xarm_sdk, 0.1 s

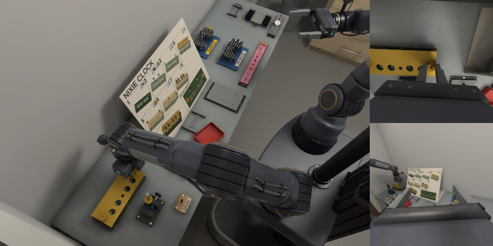R 326 -315 1110, 76 65 -7, 64 -76 -5, 110. L 494 389 865, 0 0 -100, 12 -99 0, 20. Camera 183 595 1759, 27 -44 -86, -80 -60 5
right.set_servo_cartesian([325.6, -314.9, 1110.4, -145.9, -85.1, 6.1])
right.set_gripper_position(850)
left.set_servo_cartesian([494.2, 389.5, 865.5, -180.0, 0.0, 6.9])
left.set_gripper_position(158)

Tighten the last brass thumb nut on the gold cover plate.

right.set_servo_cartesian([325.6, -314.8, 1110.4, -145.8, -85.2, 5.9])
left.set_servo_cartesian([494.1, 389.5, 865.9, -179.9, 0.0, -21.8])
left.set_gripper_position(3)
